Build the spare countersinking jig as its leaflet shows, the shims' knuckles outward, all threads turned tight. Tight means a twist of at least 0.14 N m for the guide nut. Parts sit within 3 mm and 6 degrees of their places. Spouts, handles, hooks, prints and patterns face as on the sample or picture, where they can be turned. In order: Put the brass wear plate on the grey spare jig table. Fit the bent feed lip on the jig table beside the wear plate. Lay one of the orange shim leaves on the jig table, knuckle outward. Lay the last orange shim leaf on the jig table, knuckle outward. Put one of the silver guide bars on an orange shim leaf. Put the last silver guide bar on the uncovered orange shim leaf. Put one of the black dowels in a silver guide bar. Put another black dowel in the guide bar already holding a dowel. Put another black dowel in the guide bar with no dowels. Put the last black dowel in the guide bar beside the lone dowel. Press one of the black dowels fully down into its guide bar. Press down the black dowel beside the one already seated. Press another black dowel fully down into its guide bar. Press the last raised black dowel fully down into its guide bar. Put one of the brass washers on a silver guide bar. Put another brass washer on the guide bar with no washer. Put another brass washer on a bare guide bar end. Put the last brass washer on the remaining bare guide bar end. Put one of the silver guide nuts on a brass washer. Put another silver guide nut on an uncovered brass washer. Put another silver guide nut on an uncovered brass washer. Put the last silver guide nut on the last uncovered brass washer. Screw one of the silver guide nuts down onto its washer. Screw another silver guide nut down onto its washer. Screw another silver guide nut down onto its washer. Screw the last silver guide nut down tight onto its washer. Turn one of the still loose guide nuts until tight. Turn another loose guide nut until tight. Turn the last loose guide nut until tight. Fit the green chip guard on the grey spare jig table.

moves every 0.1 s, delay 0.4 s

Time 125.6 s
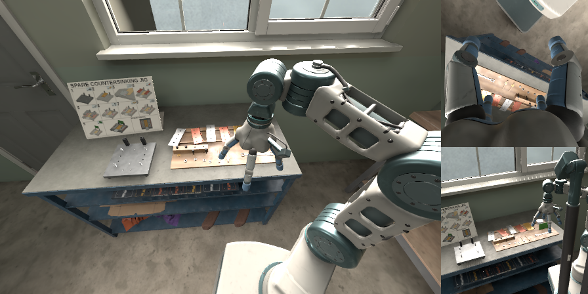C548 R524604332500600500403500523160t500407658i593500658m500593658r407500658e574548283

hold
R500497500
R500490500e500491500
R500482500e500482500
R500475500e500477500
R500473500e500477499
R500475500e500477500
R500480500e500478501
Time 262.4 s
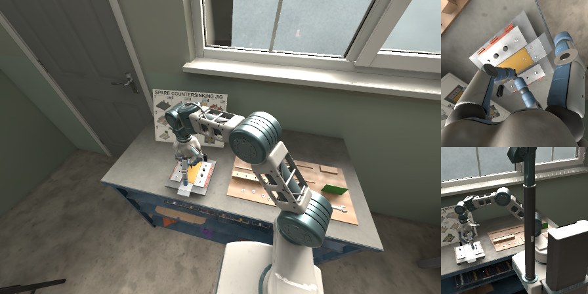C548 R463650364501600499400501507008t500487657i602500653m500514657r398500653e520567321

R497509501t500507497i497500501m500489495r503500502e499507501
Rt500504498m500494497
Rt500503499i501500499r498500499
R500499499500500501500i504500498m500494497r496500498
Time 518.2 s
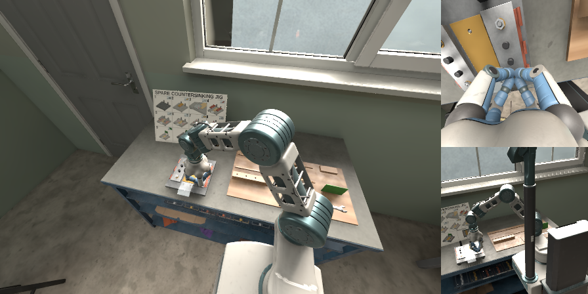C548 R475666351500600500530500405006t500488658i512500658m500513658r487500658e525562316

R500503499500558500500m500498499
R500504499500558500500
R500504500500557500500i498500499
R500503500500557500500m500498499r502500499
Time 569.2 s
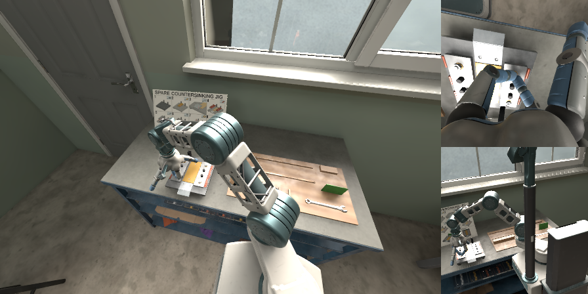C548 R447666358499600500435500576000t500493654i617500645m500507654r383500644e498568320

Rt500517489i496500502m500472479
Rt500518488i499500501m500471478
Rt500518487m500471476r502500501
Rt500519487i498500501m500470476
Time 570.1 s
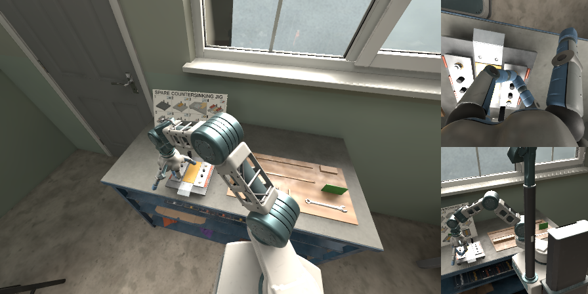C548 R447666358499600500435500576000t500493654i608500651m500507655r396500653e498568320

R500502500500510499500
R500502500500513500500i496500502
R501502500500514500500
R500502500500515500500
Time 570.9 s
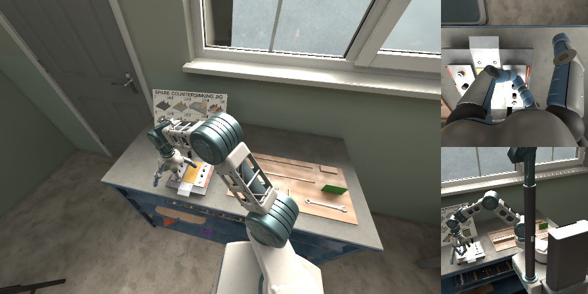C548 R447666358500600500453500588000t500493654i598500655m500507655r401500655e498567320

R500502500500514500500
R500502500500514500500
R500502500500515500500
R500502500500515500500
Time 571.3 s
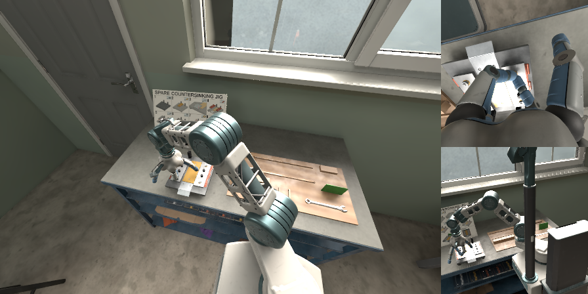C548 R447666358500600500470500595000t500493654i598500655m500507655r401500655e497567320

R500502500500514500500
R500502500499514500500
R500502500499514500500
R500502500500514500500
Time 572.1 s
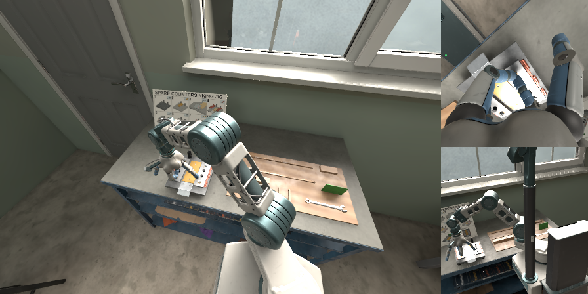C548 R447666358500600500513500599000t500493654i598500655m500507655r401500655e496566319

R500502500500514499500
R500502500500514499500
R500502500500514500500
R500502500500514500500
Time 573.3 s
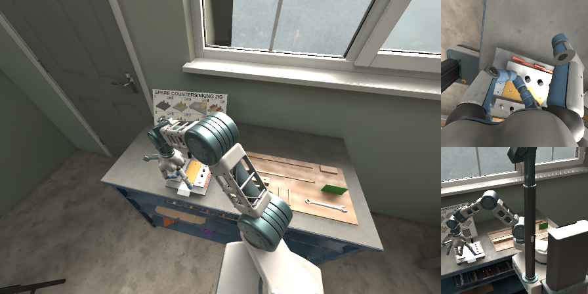C548 R447666358500600500566500575000t500493654i598500655m500507655r401500655e495566318

R500502500500514500500
R500502500500515500500
R500502500500515500500
R500502500500512500500
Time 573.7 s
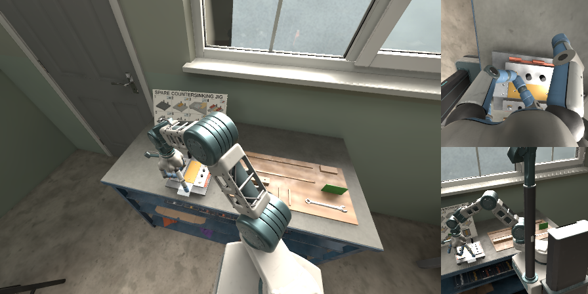C548 R447666358500600500580500560000t500493654i598500655m500507655r401500655e495565318

R500502500500508500500
R500502500500506500500
R500500500500498500500
hold
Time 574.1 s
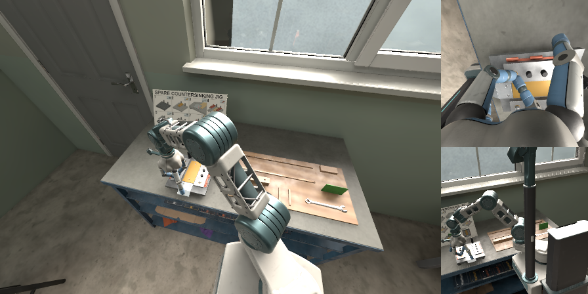C548 R447666358500600500590500543000t500493654i598500655m500507655r401500655e494565318

hold
hold
hold
R500501500500506500500
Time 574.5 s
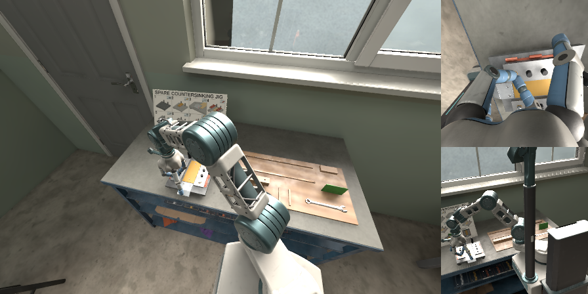C548 R447666358500600500591500541000t500493654i598500655m500507655r401500655e494565317

R500502500499512500500
R500502500499514500500
R500502500500514500500
R500502500500515500500
R500502500500514500500
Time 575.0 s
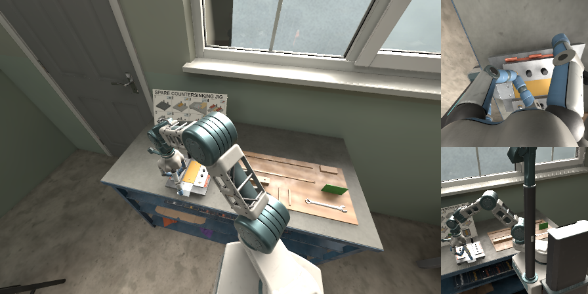C548 R447666358500600500594500534000t500493654i598500655m500507655r401500655e494565318

R500502500500509500500
hold
hold
R500500500500500500500
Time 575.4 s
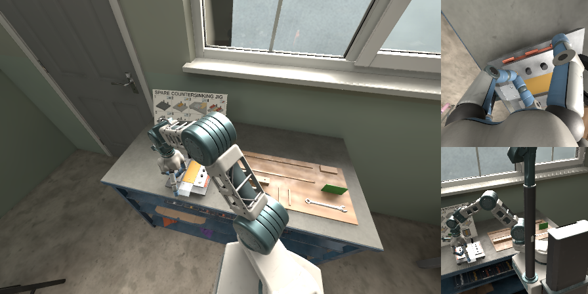C548 R447666358500600500599500517000t500493654i598500655m500507655r401500655e493565317

hold
hold
hold
Ri499500500
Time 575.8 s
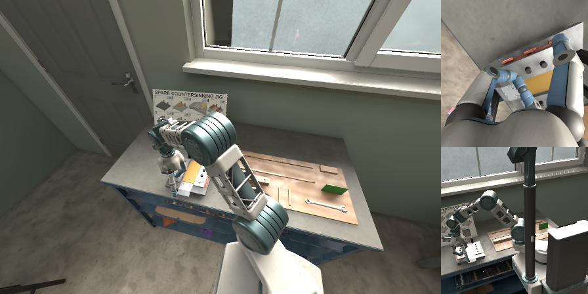C548 R447666358500600500599500513000t500493654i598500655m500507655r401500655e493565317

Rt500518487i504500498m500471477r496500497
Rt500506496i514500492m500488492r487500492
Rt500494502i520500488m500505501r479500486
Rt500491503i519500488m500510503
Rt500490504i516500488m500511504r487500490
Rt500492503m500510504r492500493
Rt500498501m500503501
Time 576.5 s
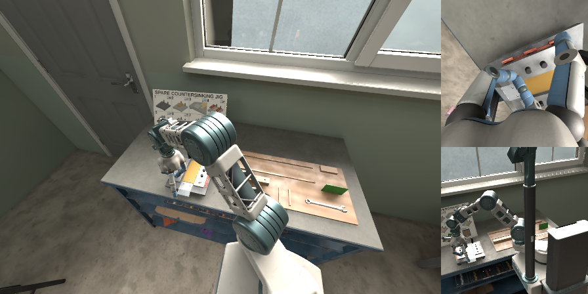C548 R447666358500600500599500513000t500492654i609500650m500507654r391500649e493565317

Rt500501500i502500498
Rm500498499
Rt500502500
Rm500498500
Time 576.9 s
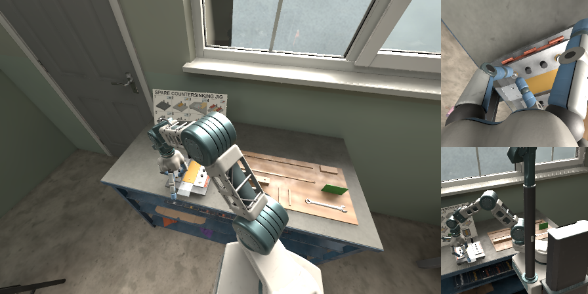C548 R447666358500600500599500513016t500482658i623500639m500517658r377500639e493565317

R500495500500501500500
R500489500
R505485499
R511483498
R515486499
R515491499
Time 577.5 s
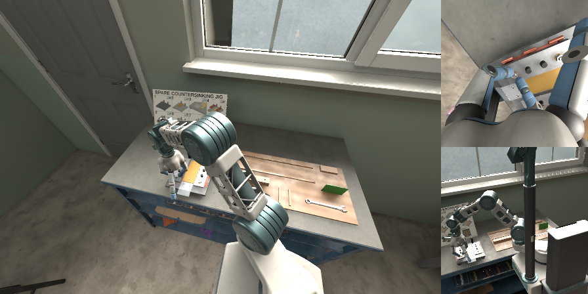C548 R447666358500600500599500512012t500485658i624500638m500515658r376500638e494565317

R510496499
hold
hold
hold
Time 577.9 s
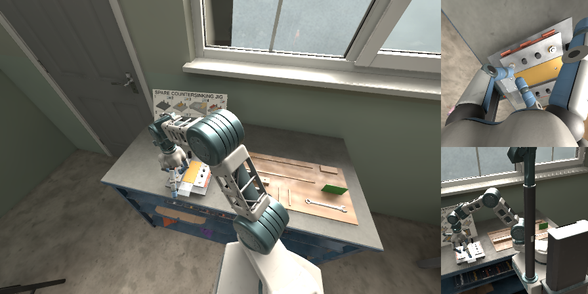C548 R450659358500600500599500512011t500485658i624500638m500515658r376500638e498561315

hold
hold
hold
Rt500498501i499500501m500502501r501500501
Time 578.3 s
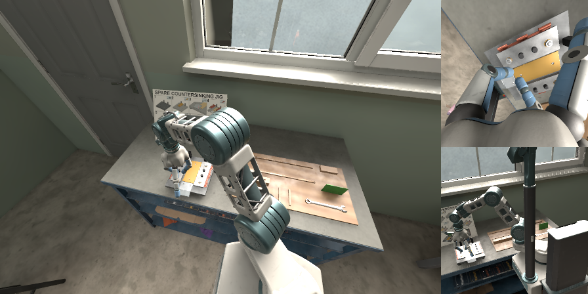C548 R453658358500600500599500512011t500485658i624500638m500515658r376500638e500560314

Rt500483506i494500506m500518506r506500506
Rt500455507i483500513m500545508r517500513
Rt500438502i474500517m500567502r526500517
Rt500440495i475500515m500563495r525500515
Rt500461492m500543492
Rm500521493
hold
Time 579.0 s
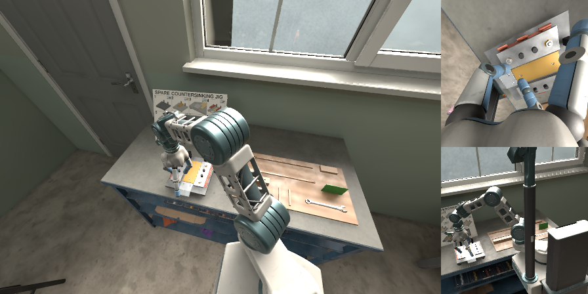C548 R453658358500600500599500512043t500468664i619500643m500530663r381500643e500560314

hold
R504494499500499500500t500509500i489500500m500491500r511500500
R511488499500497500500t500512500i487500500m500488500r513500500
R524487498500494500500t500511500m500489500
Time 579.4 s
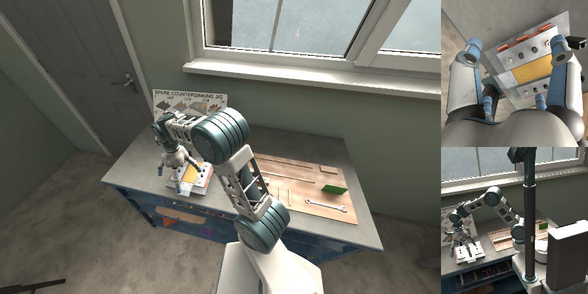C548 R453658358500600500599500512160t500408658i595500657m500591659r405500657e500560314

R536490497500491500500t500510499i490500499m500490499r510500499
R547493496500489500500t500511500i490500500m500490500r511500500
R553494496500486500500t500511500i489500500m500489500r511500500
R555495495499484500500t500511500i489500500m500489500r512500500
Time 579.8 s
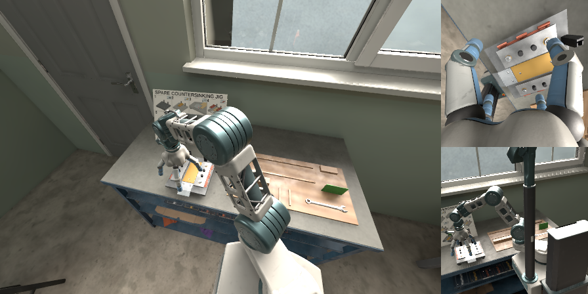C548 R456655357500600500599500515149t500416658i584500658m500584658r416500658e504557312

R556496495499484500500t500511500i489500500m500489500r511500500
R556496495499483499500t500511500i489500500m500489500r511500500
R555496495500483499500t500511500i489500500m500489500r512500500
R553496495500483499500t500511500i489500500m500489500r512500500
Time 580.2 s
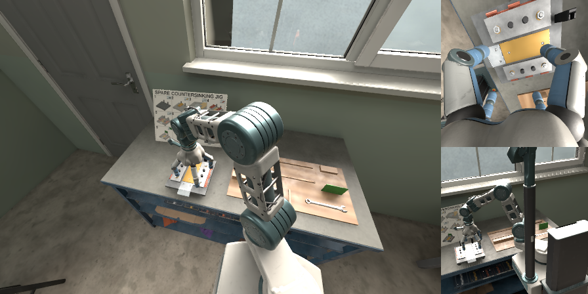C548 R473652356500600501595500530128t500427658i575500658m500574658r426500658e516553309

R552496495499482500500t500512500i489500500m500489500r512500500
R551496495499482500500t500512500i488500500m500488500r512500500
R551497496499482499500t500512500i488500500m500488500r512500500
R550497496500482499500t500513500i488500500m500488500r512500500
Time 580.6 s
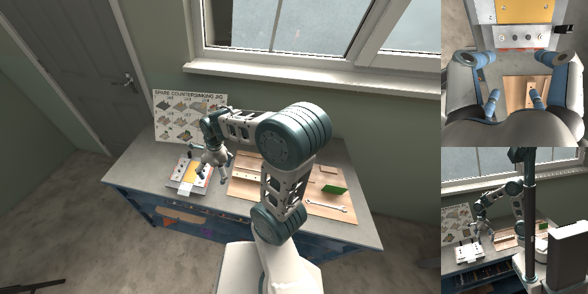C548 R499651353500600501583500555099t500442658i561500658m500560658r440500658e537549301

R548497496500482500500t500513500i487500500m500487500r513500500
R548496495500482500500t500513500i487500500m500487500r513500500
R548496495499482499500t500513500i487500500m500487500r513500500
R548496495499482499500t500511500i487500500m500487500r513500500
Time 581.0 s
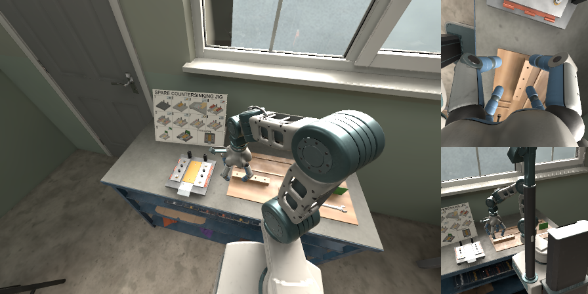C548 R519649352500600500568500573075t500455658i549500658m500549658r452500658e547548296

R548496496500482500500t500506499i487500499m500487499r512500499
R548497496500482500500t500504499i494500499m500493499r506500499
R548497496500482499500i497500499e521500491
R548496496500482499500t500505499i495500498m500495498r505500498
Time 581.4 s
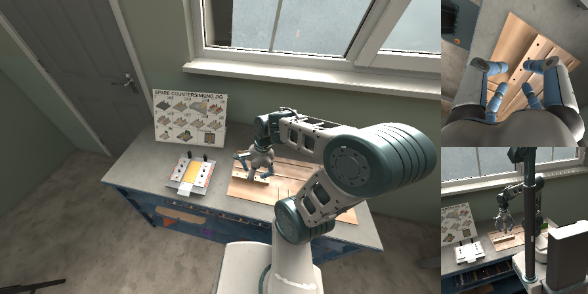C548 R539648350500600500546500589044t500471658i535500658m500534658r467500658e558548289

R550496496500483500500t500501500i497500500m500498500r502500500
R551496495500483500500t500504498i493500497m500493497r507500497
R552497496500482499500t500498501i500500501m500500501r500500501
R553496495500481499500r499500501
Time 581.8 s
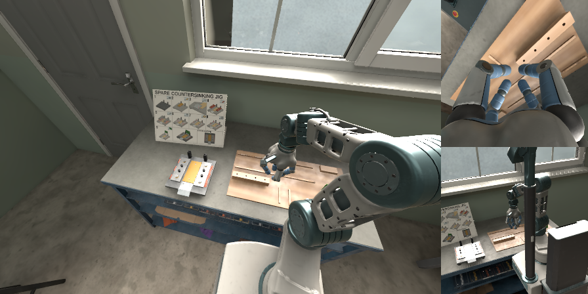C548 R562646348500600500518500598026t500478657i524500657m500524657r477500657e569548283

R554496495500482499500
R555496495500483500500
R555496495500483500500
R555496495500484499500
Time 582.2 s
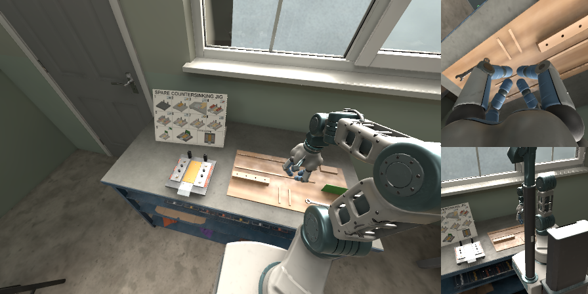C548 R581645346500600500495500600019t500481656i519500656m500519656r481500655e574548282

R553497495500485499500
R548500496500487499500
R541502497500490499500
R528506498500493499500
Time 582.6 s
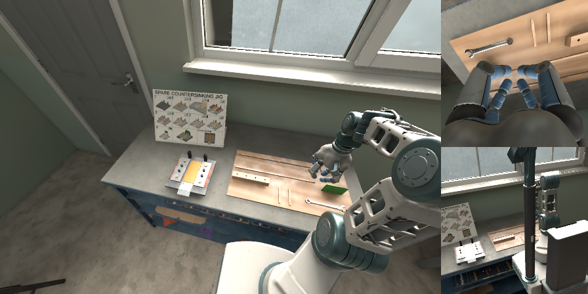C548 R605643344499600500470500595023t500479658i522500657m500521657r479500657e582548282

R516508498500495500500
R507506499
hold
hold
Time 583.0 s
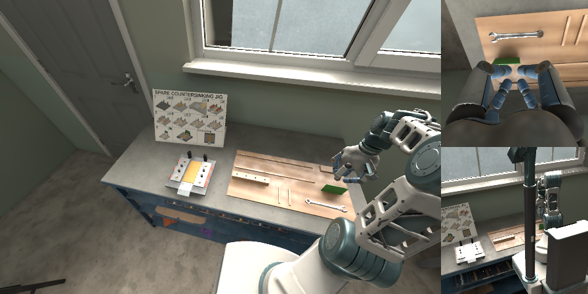C548 R625643342500600499452500588023t500479658i522500657m500521657r479500657e591550285

hold
hold
hold
hold
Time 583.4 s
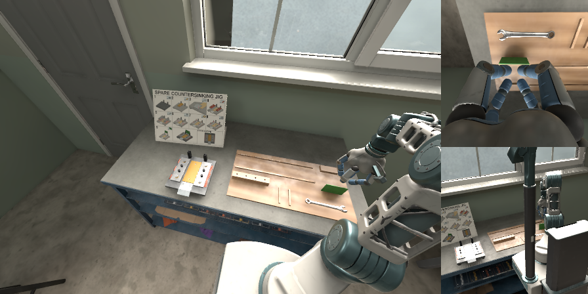C548 R630645342499600499448500586023t500479658i522500657m500521657r479500657e594551287

R500508500
R501516500500501499500
R501521500
R500523500500501500500
R500524500
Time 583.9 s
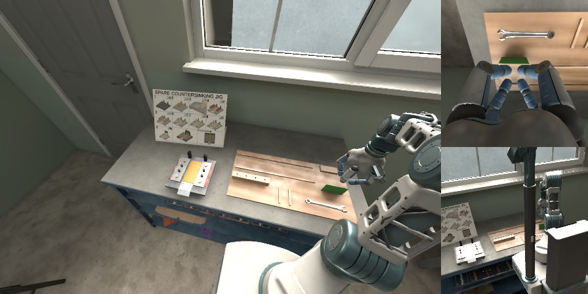C548 R630645342500600499448500586023t500479658i522500657m500521657r479500657e594551287

R500523500
R500521499
R500518500
R500514500
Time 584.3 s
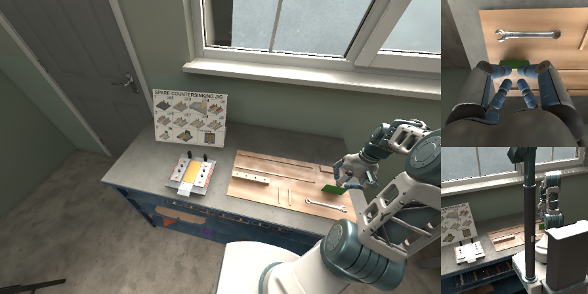C548 R630654342500600499450501586023t500479658i522500657m500521657r479500657e596552290

R500509500
R500504500
hold
hold
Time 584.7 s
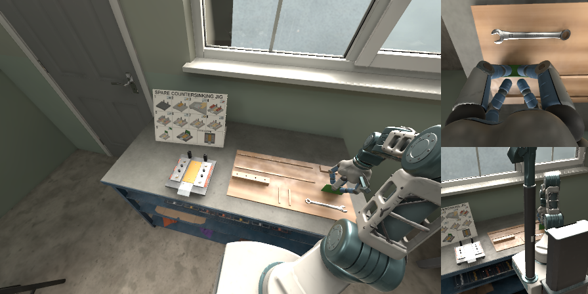C548 R630664342500600499450501586023t500479658i522500657m500521657r479500657e599554295

Rt500505500i495500500m500495500r504500500
hold
Rt500505500m500495500r504500500
Rt500506500i495500500m500495500r504500500
Rt500505500i495500500m500495500r504500500
Rt500506500i495500500m500495500r504500500
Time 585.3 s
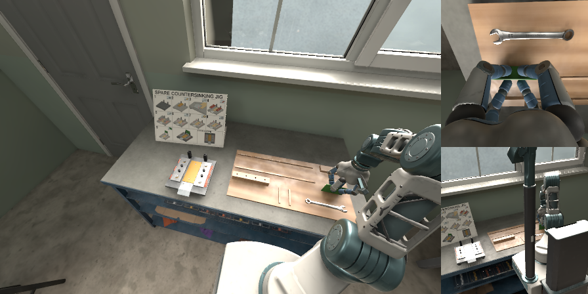C548 R630665342500600499450501586022t500479658i521500657m500521657r479500657e599555295

Rt500501500i495500500m500499500r505500500
Rt500503498i496500498m500496498r503500498
Rt500507495i490500494m500489493r510500494
Rt500512493i484500490m500482490r516500490
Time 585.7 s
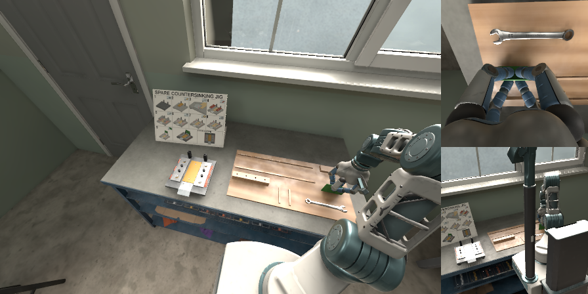C548 R630665342500600499450501586009t500486658i515500657m500515658r484500657e599555295

Rt500512493i483500489m500482489r517500490
Rt500511494i484500490m500483490
hold
hold
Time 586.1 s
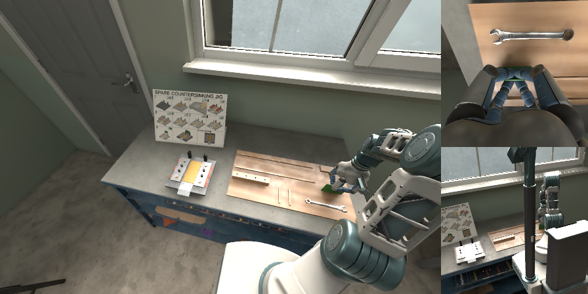C548 R630665342500600499450501586006t500488657i513500657m500513658r486500657e599555295

R500492500
R499484500
R493480502
R484481504
R470485508
